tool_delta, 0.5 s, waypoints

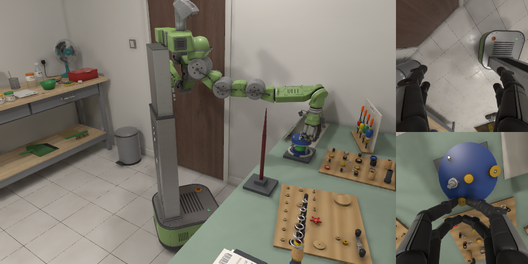R 586 693 1407, 0 100 0, 76 0 66, 13, tips 18 -14 146, 18 15 146, -18 6 143, -18 -6 143. L -237 696 2213, 0 100 0, 29 0 -96, 126, tips 18 74 147, 18 -74 147, -18 -74 147, -18 74 147. Base. Camera 820, -1 41 91, 100 3 0

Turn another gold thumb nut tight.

R506487500500500591487t500501500i500500501m500499500r500501500 L500500500500500500500 B500500500
